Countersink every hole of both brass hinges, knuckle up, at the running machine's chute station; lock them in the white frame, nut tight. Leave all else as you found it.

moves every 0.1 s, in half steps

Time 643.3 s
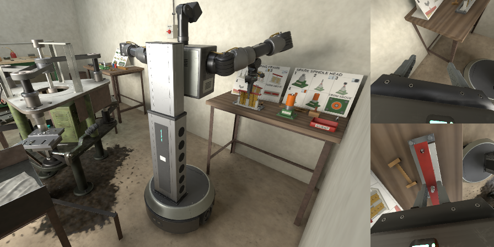C527 R622609597500600500432500427024e638518543 L496587674577563504475536410080e383537654

R502500498
R502502498500502500500
hold
R502502498500504500500
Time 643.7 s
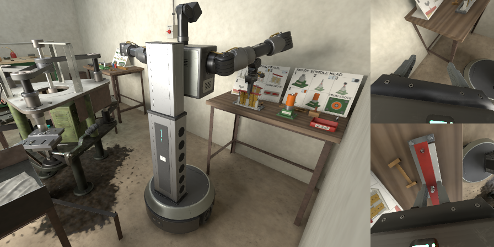C527 R622609597500600500432500427024e638518543 L496587674577563504475536410080e383537654

R502502500
hold
R502502504
R504502504
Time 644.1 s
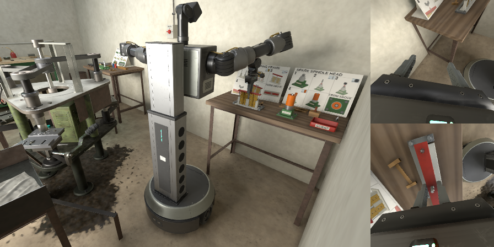C527 R622609597500600500431500427024e638518543 L496587674577563504475536410080e383537654

R507502505
R507502507
R507502507
R507502505
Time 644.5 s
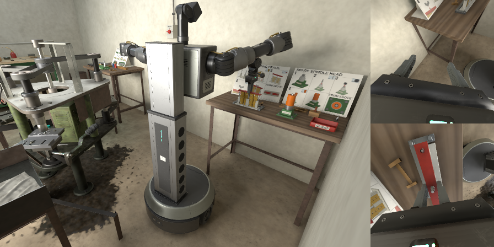C527 R622609598499600500431499427024e638518543 L496587674577563504475536410080e383537654

R507502505
R509502505
hold
R508502501
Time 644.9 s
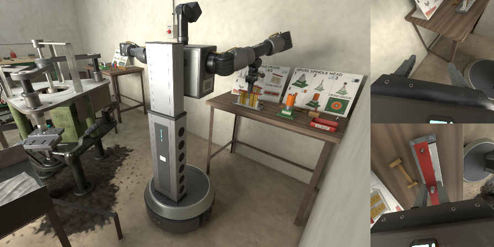C527 R623609598499600499431499427024e638518543 L496587674577563504475536410080e383537654

hold
R508502499
R508502497
R510502497
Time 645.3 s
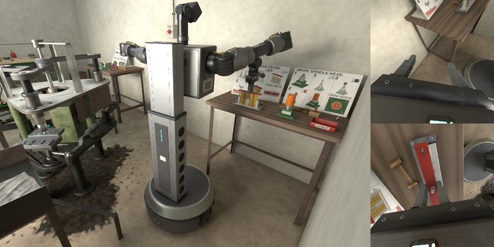C527 R623609598499600500431499428024e638518543 L496587674577563504475536410080e383537654

hold
R506502497502500500500
R504502498502498500500
R500502500500496498500
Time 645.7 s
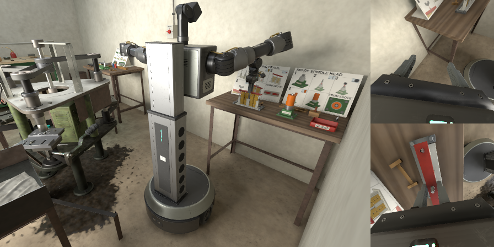C527 R623609598499600500432499427024e639518542 L496587674577563504475536410080e383537654

R504502500
hold
R504504500500500500500
R502504498500504500500
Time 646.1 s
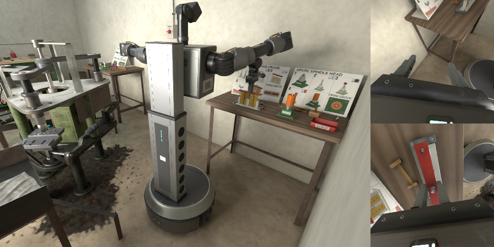C527 R623609597499600500432499427024e639518542 L496587674577563504475536410080e383537654

R502506498500508500500
R502504500
R502504500500504500500
hold
